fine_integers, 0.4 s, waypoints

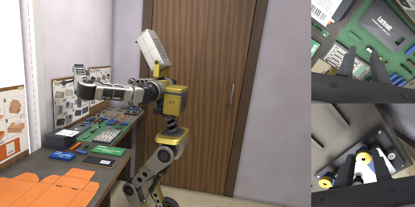R 493 -440 66, 0 0 -100, -21 -98 0, 32. L 440 280 202, 0 0 -100, 65 -76 0, 27. Base. Camera -417 1194 515, 36 -90 -23, -92 -39 7
49290,-43969,6646,31203,-3257,43,3179,44012,28015,20210,-29492,-10787,1,2688,0,0,0

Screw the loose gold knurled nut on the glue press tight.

49297,-43985,6678,31027,-4669,42,1849,44018,28016,20193,-29494,-10785,2,2688,-1,3,-3
